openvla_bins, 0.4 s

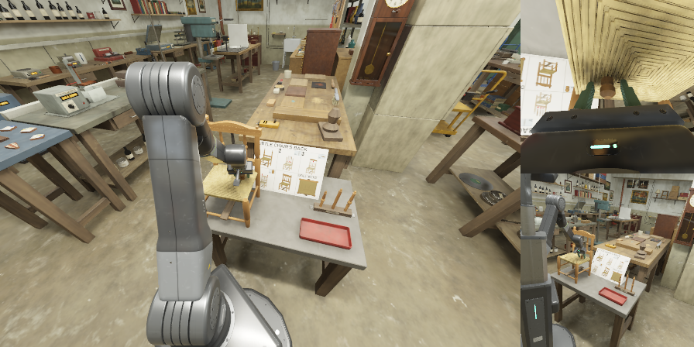R -89 11 869, 0 37 93, -100 2 -1, 48. Base. Head -43 42. Camera 816, 0 -74 -67

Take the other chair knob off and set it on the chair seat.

124 114 101 128 128 128 111 128 128 128 128 128
